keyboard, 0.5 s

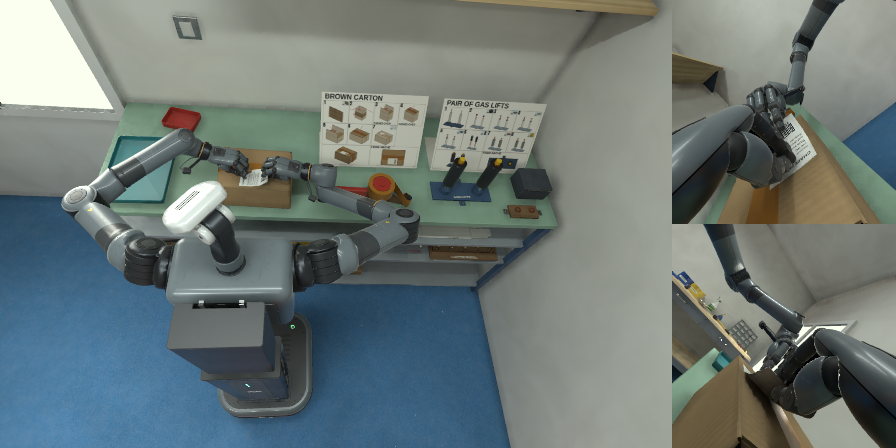R -167 1068 810, -75 61 24, -64 -76 -7, 0, tips 17 38 123, 24 53 125, 6 52 125, -13 51 120. L -255 1086 815, 46 89 -3, -89 46 5, 0, tips 16 -48 121, 24 -52 125, 6 -51 124, -13 -51 121. Base. Camera 2044, 7 86 50, 100 -8 0

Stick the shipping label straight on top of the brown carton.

R> f1 z20 thumb -1 -13 1 index 1 8 0 middle 0 10 0 ring -1 10 1
